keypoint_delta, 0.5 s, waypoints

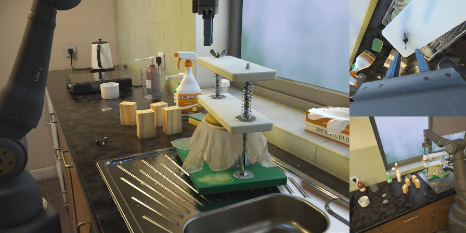R 95 86 986, -1 100 0, -19 0 -98, 40. Camera 437, -1 30 95, 100 2 0

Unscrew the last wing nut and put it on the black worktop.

R526502495504500499498500500
